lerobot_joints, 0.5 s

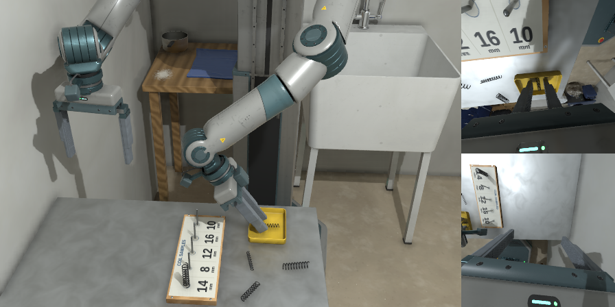R joints 36 28 -26 95 41 -115 28, 612 -297 207, 0 0 -100, 0 -100 0, 128. L joints 60 -5 -111 50 67 -91 -13, 559 70 21, -10 55 -83, -98 -18 0, 28. Torso joints 930. Camera 1462 170 816, -82 -16 -55, -19 98 0
{"right_j1.pos": 35.7, "right_j2.pos": 27.7, "right_j3.pos": -26.1, "right_j4.pos": 95.3, "right_j5.pos": 41.0, "right_j6.pos": -114.9, "right_j7.pos": 28.3, "right_grip.pos": 100, "left_j1.pos": 59.7, "left_j2.pos": -5.2, "left_j3.pos": -110.6, "left_j4.pos": 49.6, "left_j5.pos": 67.0, "left_j6.pos": -91.2, "left_j7.pos": -12.9, "left_grip.pos": 22, "t1.pos": 930.3}

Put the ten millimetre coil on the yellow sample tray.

{"right_j1.pos": 35.7, "right_j2.pos": 27.7, "right_j3.pos": -26.1, "right_j4.pos": 95.3, "right_j5.pos": 41.0, "right_j6.pos": -114.9, "right_j7.pos": 28.3, "right_grip.pos": 100, "left_j1.pos": 63.0, "left_j2.pos": -2.2, "left_j3.pos": -109.1, "left_j4.pos": 58.3, "left_j5.pos": 67.7, "left_j6.pos": -95.2, "left_j7.pos": -8.9, "left_grip.pos": 36, "t1.pos": 930.4}
